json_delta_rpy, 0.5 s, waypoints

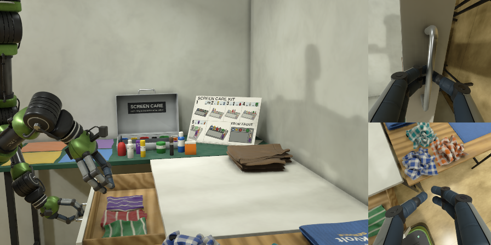R 488 -442 1009, 50 -24 -83, -36 -93 5, 8, tips 0 -13 146, 12 11 147, -12 12 147. L 341 100 722, 96 0 -28, -28 -1 -96, 0, tips 0 4 142, 12 -2 143, -12 -1 144. Base. Camera 557 -1418 1326, 13 98 -17, 99 -13 -2

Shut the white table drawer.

{"right": {"position": {"x": -0.4, "y": -0.6, "z": -0.2}, "thumb": {"thumb_x": 0.0, "thumb_y": -0.5, "thumb_z": -0.2}, "index": {"index_x": 0.0, "index_y": 0.3, "index_z": 0.1}, "middle": {"middle_x": 0.0, "middle_y": 0.1, "middle_z": 0.0}}, "left": {"position": {"x": 25.5, "y": 0.1, "z": 3.2}, "thumb": {"thumb_x": 0.0, "thumb_y": -25.0, "thumb_z": -17.4}, "index": {"index_x": 0.0, "index_y": 15.6, "index_z": -9.5}, "middle": {"middle_x": 0.0, "middle_y": 17.4, "middle_z": -10.0}}, "base": {"forward": 0.4, "left": -0.2, "turn_left": 0.0}}
